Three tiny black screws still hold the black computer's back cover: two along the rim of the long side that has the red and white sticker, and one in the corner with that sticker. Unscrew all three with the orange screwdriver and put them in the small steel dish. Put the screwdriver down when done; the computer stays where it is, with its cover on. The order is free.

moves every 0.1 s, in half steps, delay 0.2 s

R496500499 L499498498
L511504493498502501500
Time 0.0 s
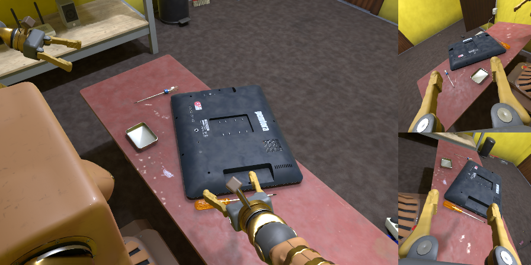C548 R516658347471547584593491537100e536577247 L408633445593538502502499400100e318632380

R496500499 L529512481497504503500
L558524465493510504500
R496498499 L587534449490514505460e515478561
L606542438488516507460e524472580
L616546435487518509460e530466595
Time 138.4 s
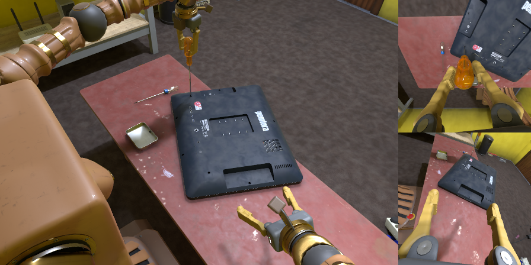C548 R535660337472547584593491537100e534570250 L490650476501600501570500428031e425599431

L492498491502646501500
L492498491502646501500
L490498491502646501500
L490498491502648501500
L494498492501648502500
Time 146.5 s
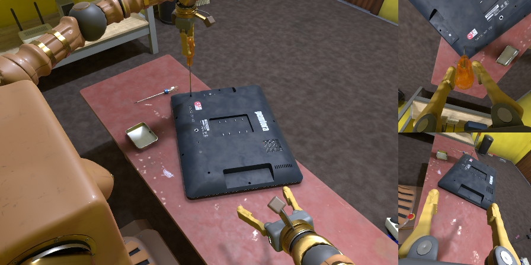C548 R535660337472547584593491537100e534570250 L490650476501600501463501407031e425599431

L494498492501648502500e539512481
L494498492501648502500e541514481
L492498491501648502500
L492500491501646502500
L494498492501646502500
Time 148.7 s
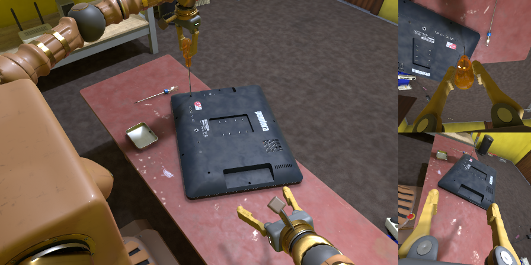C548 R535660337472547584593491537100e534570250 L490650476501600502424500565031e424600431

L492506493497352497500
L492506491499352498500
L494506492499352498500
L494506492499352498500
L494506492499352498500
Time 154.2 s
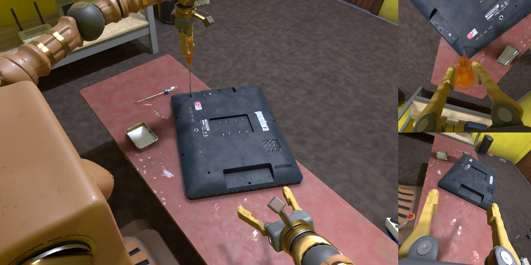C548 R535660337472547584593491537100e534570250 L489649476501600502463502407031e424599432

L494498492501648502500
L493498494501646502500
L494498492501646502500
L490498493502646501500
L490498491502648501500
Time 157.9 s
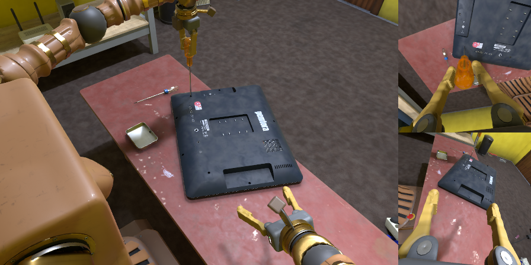C548 R535660337471547584592491537100e534570250 L490650476501600502565500424031e425601431

L492506493497352497500
L491506495497352497500
L492506493497350497500
L493506489499350498500
L493506489499352498500
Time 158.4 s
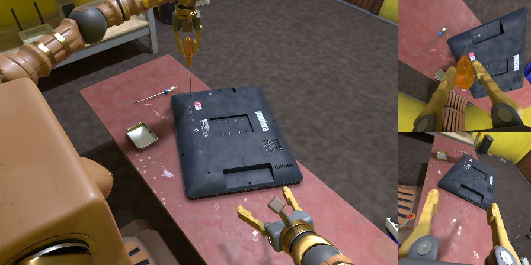C548 R535660337472547584593491537100e534570250 L490650476501600501599499517031e425601431

L492506491499352498500
L492506493497352497500
L492506493497352497500
L492506493497358497500
L496506493498398499500
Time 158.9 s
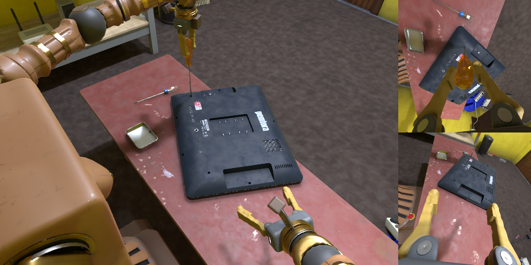C548 R535660337472547584593491537100e534570250 L490650476501600502535498594031e425601431

L494506492498442499500
hold
hold
hold
hold
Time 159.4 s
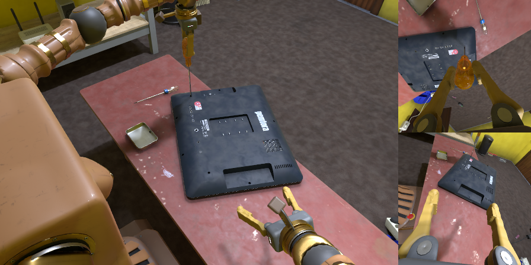C548 R535660337472547584593491537100e534570250 L490650476501600502470499595031e425601431

hold
L493498494
L492492491500508500500
L496492493499546502500
L492492491502590501500
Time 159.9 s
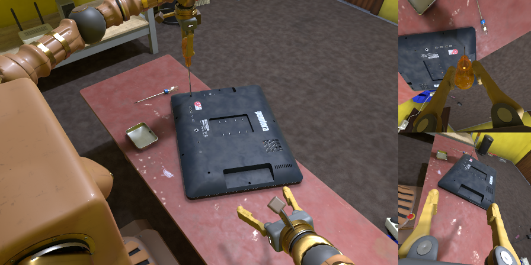C548 R535660337472547584593491537100e534570250 L490650476501600502469499595031e424601431

L494494492502626501500
L492496493502640501500
L496496493501646502500
L498498493501646502500
L493498494502646501500
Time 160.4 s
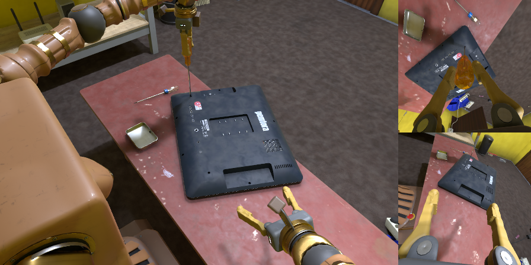C548 R535660337472547584593491537100e534570250 L490649476501600501528498596031e424600432

L492498493502646501500
L492498491502646501500
L492498491502648501500
L496498493501648502500
L492498493502648501500
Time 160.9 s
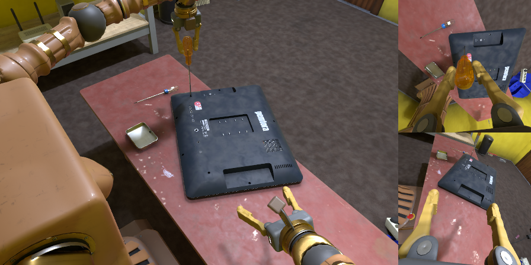C548 R535660337472547584593491537100e534570250 L490649476501600501597499524031e425599431

L492498491502646501500
L492498491502646501500
L496498493501646502500
L498498491501648502500
L496498493501648502500
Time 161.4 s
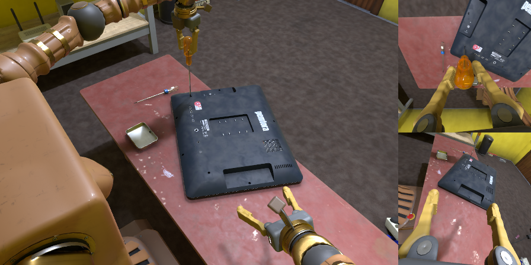C548 R535660337472547584593491537100e534570250 L490649476501600501570500428031e424599432

L490498493502646501500
L490498491502646501500
L490498491502646501500
L495498490501648502500
L495498490501648502500e541512481
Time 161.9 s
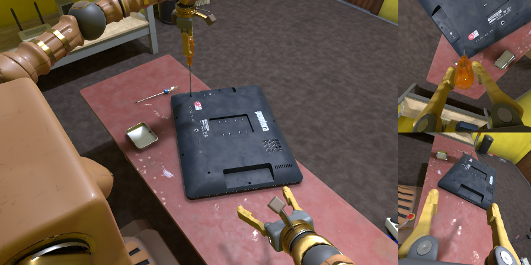C548 R535660337472547584593491537100e534570250 L490649476501600501473502404031e425598431

L494498492501648502500
L492498491501646502500
L493500494501646502500
L492498491502646501500
L492498491502648501500
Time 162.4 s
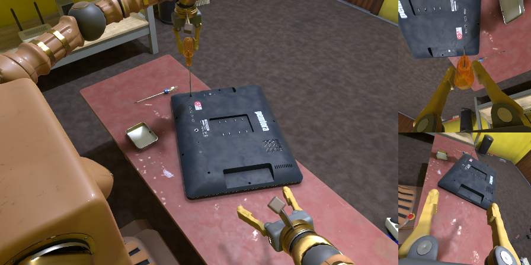C548 R535660337472547584593491537100e534570250 L490649476501600501403501475031e425599431

L490498493502640501500
L492498491502600501500
L493498494500556500500
hold
hold
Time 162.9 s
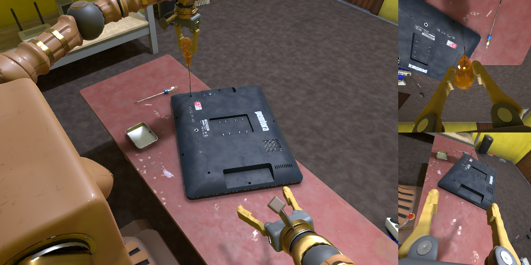C548 R535660337471547584593491537100e534570250 L490649476501600501426500567031e424598432

hold
hold
L492504493
L492510493
L494512492
L497506491500492500500
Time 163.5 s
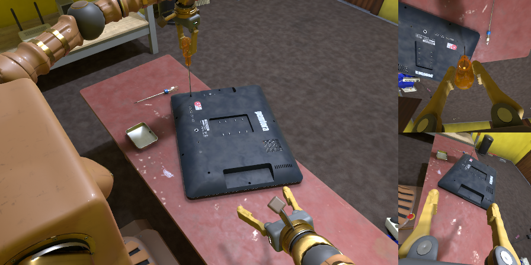C548 R535660337472547584593491537100e534570250 L490649476501600501432500574031e424598431

L497506491500454500500
L496506493498410499500
L494506492499374498500
L494506492499358498500
L494506492499352498500
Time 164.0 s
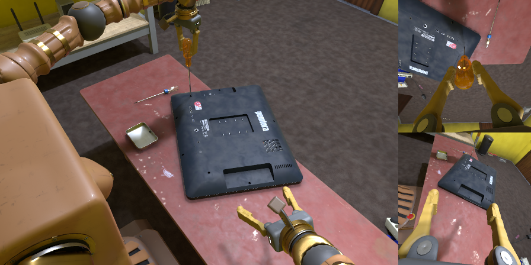C548 R535660337472547584593491537100e534570250 L490650476501600501419500558031e425599431

L494506492499352498500
L493506494499352498500
L493506494499352498500
L493506494499352498500e532520483
L492506493499352498500
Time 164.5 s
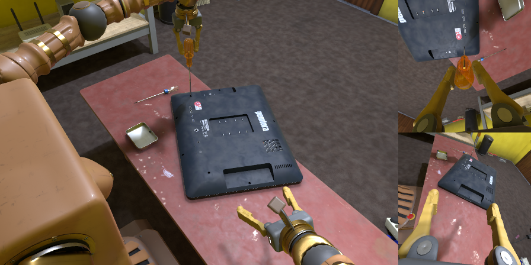C548 R535660337472547584593491537100e534570250 L490650476500600501408501462031e426598431

L492506493499352498500
L492506493499350498500
L490506493499350498500
L491506489501350498500
L490506491499352498500
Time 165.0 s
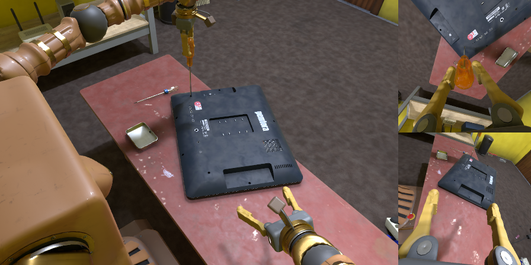C548 R535660337471547584593491537100e535570250 L490650476501600501486501401031e426600431

L494506492498352499500
L493506496496352499500
L494506492498352499500
L491506489499352498500
L491506489499352498500
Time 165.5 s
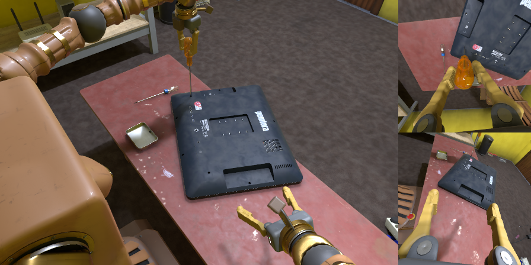C548 R535660337472547584593491537100e535570250 L490650476501600501579500439031e425600431

L490506493497350497500
L495506494496350499500
L495506494496350499500
L497506491498352499500
L490506491499352498500
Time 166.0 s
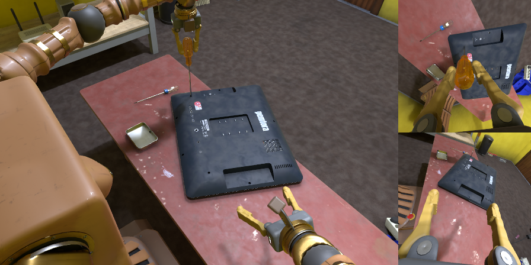C548 R535660337472547584593491537100e535570250 L490650476502600501593498538031e424600432

L490506491499352498500
L489506495497352497500
L493506494496358499500
L494506492498398499500
L492506491498442499500
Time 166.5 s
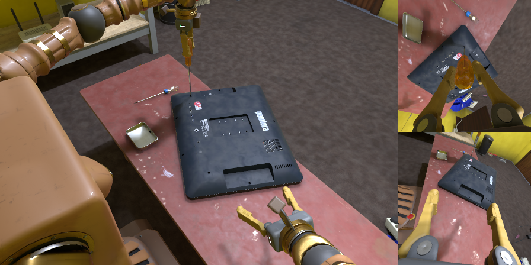C548 R535660337472547584593491537100e535570250 L490650476502600502514498599031e424600432

hold
hold
hold
hold
hold
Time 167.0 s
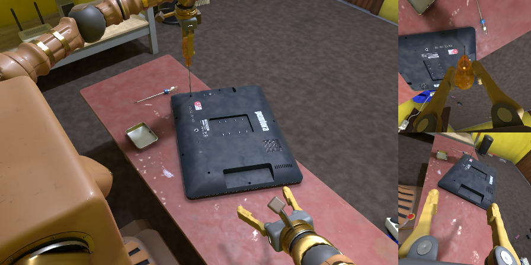C548 R535660337472547584593491537100e535570250 L490650476501600502470499595031e425600431

hold
L492498491
L495492490499508502500
L494490492499546502500
L495490494499592502500
